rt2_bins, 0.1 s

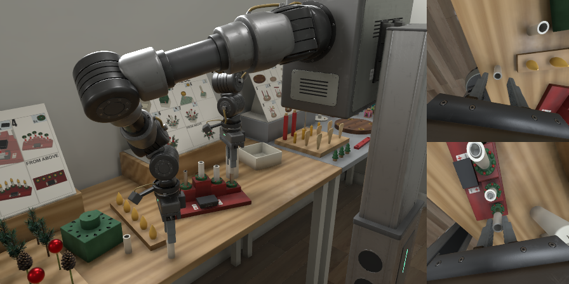R 399 42 907, -1 0 -100, 88 -47 0, 19. L 305 416 857, 0 0 -100, 85 -53 0, 42. Base. Camera -339 942 1432, 63 -69 -36, -74 -67 -2

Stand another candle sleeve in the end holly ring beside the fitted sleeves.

0 128 128 120 128 128 128 255 128 128 128 128 128 128 158 128 128 128
